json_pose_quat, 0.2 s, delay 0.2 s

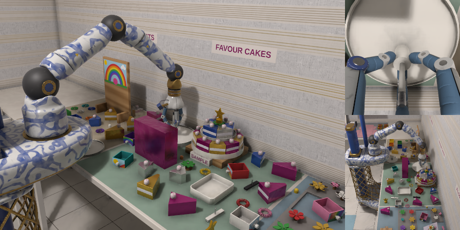R 605 -84 840, 0 0 -100, 50 87 0, 22, tips 0 -21 145, 16 11 145, -15 8 144. Base. Camera -324 -982 1391, 67 65 -36, 70 -71 2
{"arm": {"position": [0.605, -0.084, 0.840], "rotation": [0.000, -0.256, -0.967, 0.000], "gripper": 0.022, "thumb": [0.000, -0.021, 0.145], "index": [0.016, 0.011, 0.145], "middle": [-0.015, 0.008, 0.144]}, "base": [0.000, 0.000, 0.000]}

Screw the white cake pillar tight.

{"arm": {"position": [0.604, -0.083, 0.839], "rotation": [0.000, -0.663, -0.749, 0.000], "gripper": 0.008, "thumb": [0.000, -0.012, 0.141], "index": [0.003, 0.002, 0.138], "middle": [-0.004, 0.003, 0.138]}}
